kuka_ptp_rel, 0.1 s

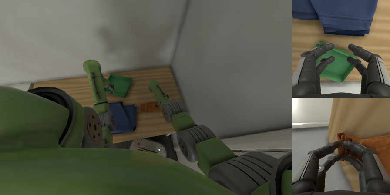R joints -31 36 14 17 84 158 81, 424 -109 41, -41 -72 -56, 27 49 -83, 5, tips 18 -10 145, 18 11 144, -18 11 145, -18 -7 145. L joints 33 -24 77 60 60 -148 -38, 403 405 156, 0 0 -100, -41 91 1, 32, tips 18 24 147, 18 -24 146, -18 -24 146, -18 24 146. Torso joints 744. Base. Camera 97 19 793, 46 12 -88, 26 -97 0

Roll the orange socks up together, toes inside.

R: GRIP(38.8)
R: SET_index({index_x 0.0, index_y 1.4, index_z 0.5})
R: SET_middle({middle_x 0.0, middle_y 1.3, middle_z 0.3})
R: SET_ring({ring_x 0.0, ring_y -2.9, ring_z 0.8})
L: GRIP(32.1)
